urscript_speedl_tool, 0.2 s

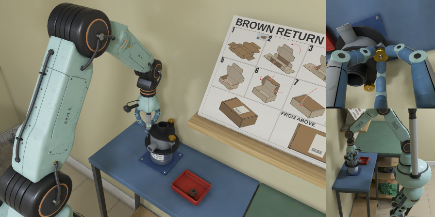R -37 662 786, 0 100 -1, -11 1 99, 18, tips 0 -17 145, 16 8 145, -14 9 145. Base. Camera 834, 2 59 80, 100 -4 0

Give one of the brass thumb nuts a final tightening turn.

speedl(in_tool([-0.002, 0.001, 0.000, 0.00, 0.00, 0.03]), a=5)
rq_move(248)
set_thumb([-0.005, -0.085, 0.059])
set_index([0.121, 0.049, 0.105])
set_middle([-0.091, 0.076, 0.090])
set_base([0.000, 0.000, 0.00])
